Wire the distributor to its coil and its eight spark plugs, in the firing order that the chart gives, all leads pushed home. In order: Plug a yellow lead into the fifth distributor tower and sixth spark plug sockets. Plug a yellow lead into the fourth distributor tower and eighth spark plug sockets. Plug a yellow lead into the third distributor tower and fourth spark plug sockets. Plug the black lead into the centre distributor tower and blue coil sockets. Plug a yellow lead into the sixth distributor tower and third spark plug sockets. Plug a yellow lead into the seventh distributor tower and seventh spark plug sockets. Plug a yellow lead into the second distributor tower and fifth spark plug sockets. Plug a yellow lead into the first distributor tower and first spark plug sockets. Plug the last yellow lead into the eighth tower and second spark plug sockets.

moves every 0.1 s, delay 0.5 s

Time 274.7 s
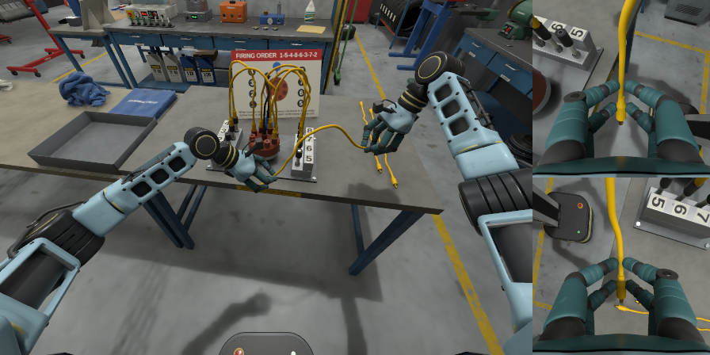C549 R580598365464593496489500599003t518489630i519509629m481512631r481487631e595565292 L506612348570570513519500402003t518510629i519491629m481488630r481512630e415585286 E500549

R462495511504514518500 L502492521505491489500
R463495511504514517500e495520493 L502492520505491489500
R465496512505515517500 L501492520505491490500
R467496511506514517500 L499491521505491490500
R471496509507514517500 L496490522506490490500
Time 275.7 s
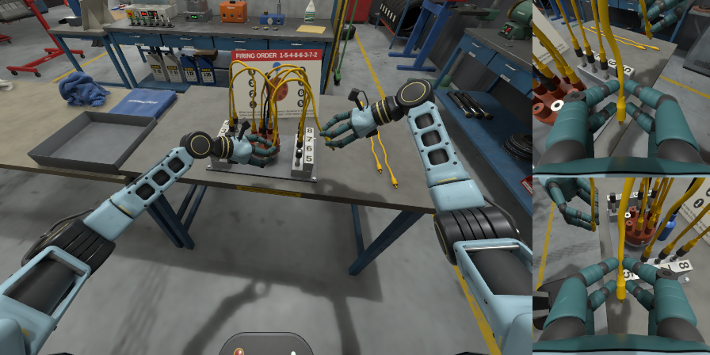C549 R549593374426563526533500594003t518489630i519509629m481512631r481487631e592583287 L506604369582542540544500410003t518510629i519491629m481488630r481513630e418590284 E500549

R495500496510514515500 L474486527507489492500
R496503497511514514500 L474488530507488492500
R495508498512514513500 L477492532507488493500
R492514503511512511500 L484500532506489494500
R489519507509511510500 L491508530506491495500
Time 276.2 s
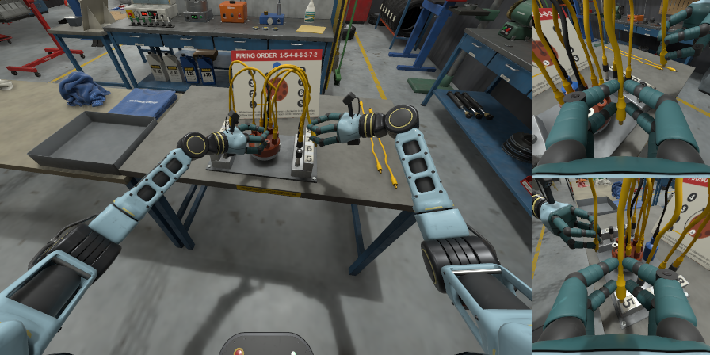C549 R540591377422542546551500586003t518489630i519509629m481512631r481487631e590596278 L501599379580527554556499417003t518510629i519491629m481488630r481513630e420593283 E500549

R487521510507508507500 L499514525504494496500
R488519509i500474485r500530483 L505515518502496498500
R492512505502502501500 L506510509501498499500
hold
Rm500470483
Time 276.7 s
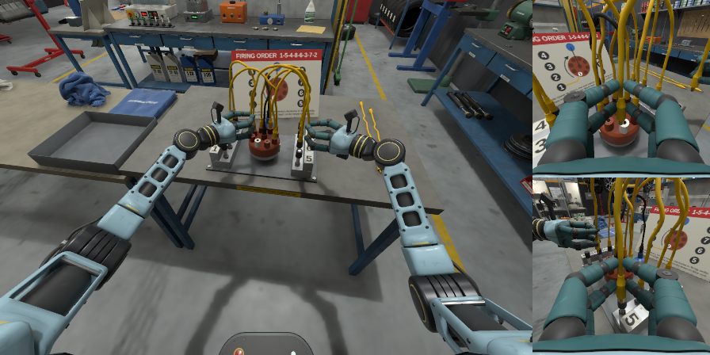C549 R538593377429514568569500572003t518490630i519509629m481512631r481487631e584607266 L490594395571511569570499428003t518510629i519491629m481488630r481512630e425594284 E500549

Rt500517491i500475485 L500499498500499500500
hold
hold
hold
hold
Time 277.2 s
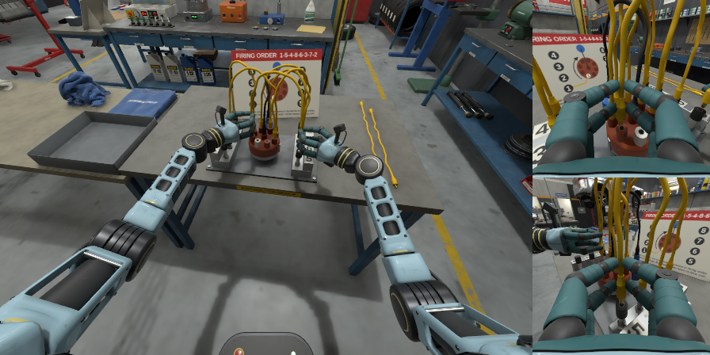C549 R534600381433505574574500567003t518490630i519509629m481512631r481487631e577611264 L491599403568505574574499432003t518510629i519491629m481488630r481512630e436594287 E500549

R500499499 L501498498
R501499500
hold
hold
hold
hold
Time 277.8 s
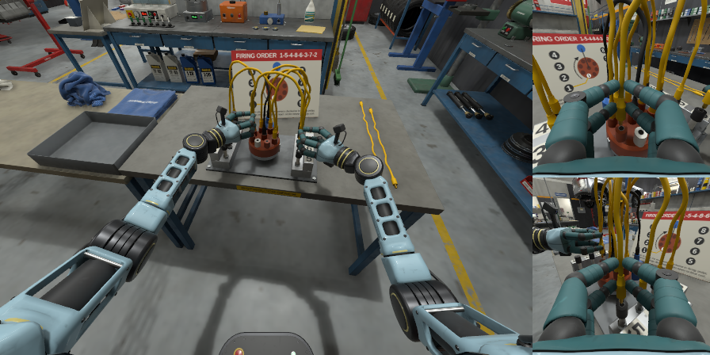C549 R534600381433505574574500567003t518490630i519509629m481512631r481487631e577611265 L491599403567505574574499433003t518510629i519491629m481488630r481512630e436594287 E500549

R500502499501500501500 L500503497501500499500
R500505499502500502500 L499507497502500498500
R500507499502500502500 L499509497
R500506499 L500508498502500499500
R500506499 L500506498501500500500
R500507499 L500507498
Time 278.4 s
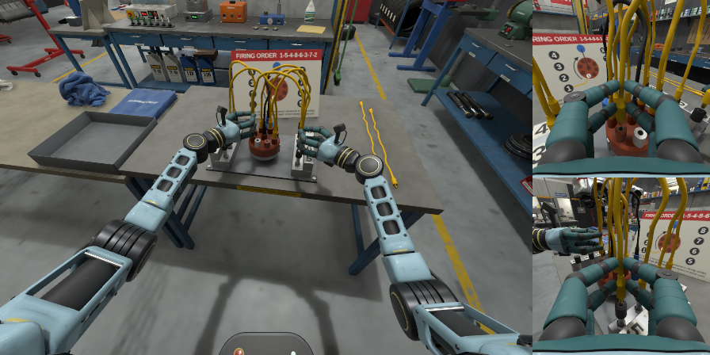C549 R534599381433505574574500567003t518490630i519509629m481512631r481487631e577610265 L491599403567505574574499433003t518510629i519491629m481488630r481512630e436594287 E500549

hold
R500503499
Li500528483
hold
hold
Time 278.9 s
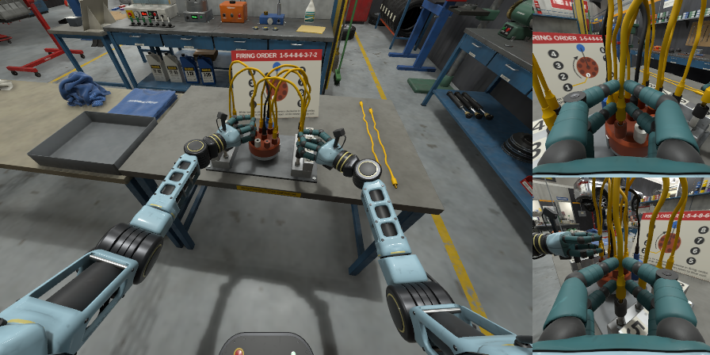C549 R534603381433503574574500567003t518490630i519509629m481512631r481487631e575611264 L491603402567502574574499433003t518510629i519491629m481488630r481512630e439596286 E500549

R499505499500500500500 L500505499
R499509499 L500509499
R499512499 L500512499
R499512499 L501511499
R499513499 L500512500
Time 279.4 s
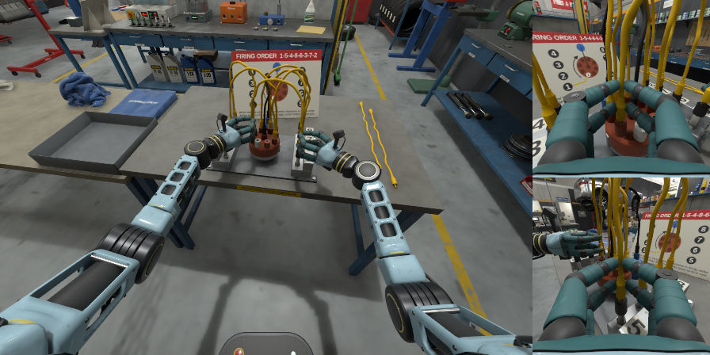C549 R534603382433502574574500567003t518490630i519509629m481512631r481487631e575611265 L491603403567502574574500433003t518510629i519491629m481488630r481512630e440596287 E500549

R500513500 L500513501
R500511501 L500513501
Rt500517492i500475486m500470483 Li500527483
R499506501t500516492r500529484 L501505500499500501500
R499503501i500476486 L501502500r500468481
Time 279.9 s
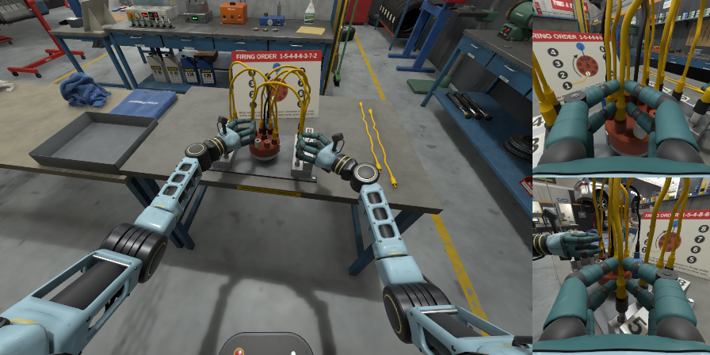C549 R534605382433501574574500567003t518490630i519509629m481512631r481487631e574612266 L491605403567501574574500433003t518510629i519491629m481487631r481512630e441596288 E500549

R500500501m500471483 L501500500m500532480
R500498500r500528484 L500498500
L500497500
Rm500471484 Lm500532481
hold
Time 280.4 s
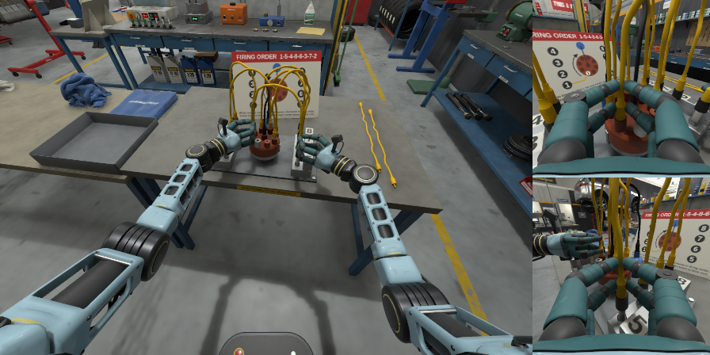C549 R534606382433501574574500567003t518490630i519509629m481513631r481487631e573612266 L491606404567501574574500433003t518510629i519491629m481487631r481512630e443595289 E500549

Lr500468481
hold
Rm500472484 Lt500482490i500526484m500531481r500469481
Rt500510495i500484491m500479489r500521489 Lt500487494i500519490m500524488r500476488
Rt500500499i500498499m500494497r500506497 Lt500499499i500504498m500508496r500492496
